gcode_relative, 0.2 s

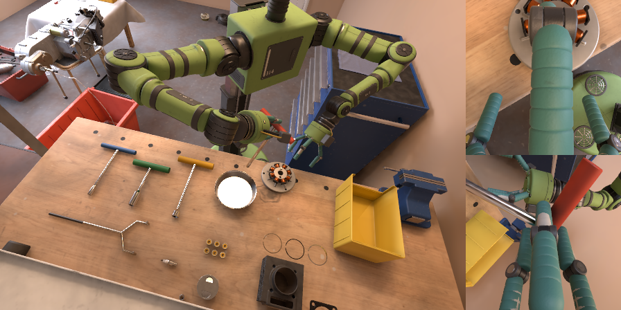R 349 -196 272, -8 85 -53, -86 21 46, 27. L 407 -67 75, 18 -68 -71, -77 -55 33, 102. Camera 629 -560 760, -43 35 -83, 53 85 8

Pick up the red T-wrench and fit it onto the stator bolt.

T1 G91 G1 X21.1 Y4.3 Z6.0 A6.9 B1.4 C-4.3 S0.0
